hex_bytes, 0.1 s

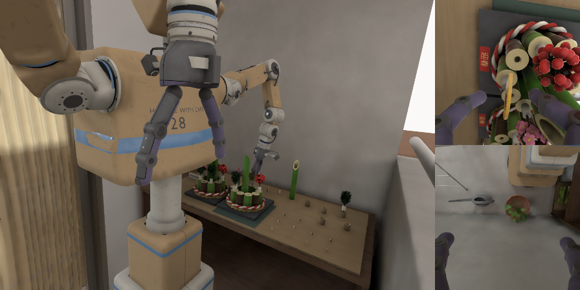R -34 95 310, 0 100 0, 59 0 81, 126, tips 0 -74 146, 0 74 147. L 205 400 1101, -18 98 8, -43 -1 -90, 51, tips 0 34 146, 0 -34 146. Base. Camera 560, 1 23 97, 100 -5 0

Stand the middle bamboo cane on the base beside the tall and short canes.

7FD7FA8028008008000008008008008008008008517B17687F78827CB97D800800800800800800800800800
